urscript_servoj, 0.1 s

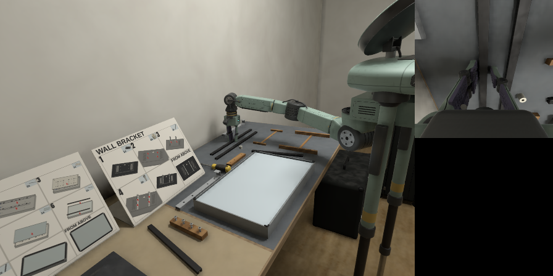R joints 20 95 -81 52 -91 100 -73, 893 66 20, 0 0 -100, -97 -25 0, 27. Torso joints 547. Base. Camera -152 1026 548, 76 -55 -34, -61 -78 -9
servoj([0.3536, 1.6619, -1.4173, 0.9056, -1.5926, 1.7483, -1.2688])
rq_move(197)
set_torso([0.547])
set_base([0.000, 0.000, 0.0000])

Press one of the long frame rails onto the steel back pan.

sync()
